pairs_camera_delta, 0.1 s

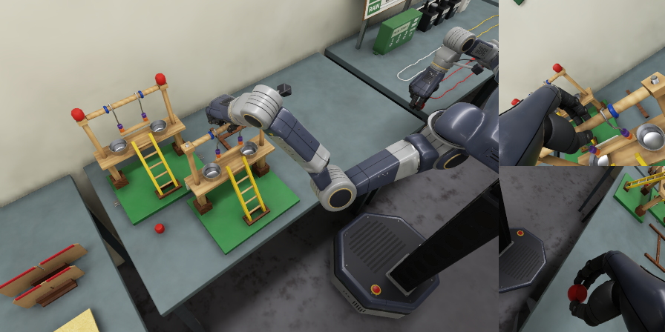R 638 -231 1145, 20 46 87, -78 61 -14, 23, tips 14 26 124, 24 64 125, 6 64 125, -10 43 56, -22 42 51. L -61 -111 832, -12 46 88, 63 72 -29, 11, tips 15 -33 125, 24 -59 126, 6 -60 125, -11 -43 56, -22 -41 51. Base. Camera 951, -1 -59 -81

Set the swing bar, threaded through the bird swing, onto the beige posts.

R: position x=+0 y=+0 z=+0 rotation rx=+0.0 ry=-0.1 rz=+0.0 grip=-15 thumb thumb_x=+2 thumb_y=+12 thumb_z=-3 index index_x=+0 index_y=-6 index_z=-2 middle middle_x=+1 middle_y=-7 middle_z=-3 ring ring_x=+0 ring_y=-1 ring_z=+0 little little_x=+0 little_y=+0 little_z=+0 | L: position x=+0 y=+3 z=+4 grip=-11 thumb thumb_x=+2 thumb_y=-14 thumb_z=-4 index index_x=-2 index_y=+8 index_z=-2 middle middle_x=-1 middle_y=+6 middle_z=-3 ring ring_x=+0 ring_y=+0 ring_z=+0 little little_x=+1 little_y=+1 little_z=+1
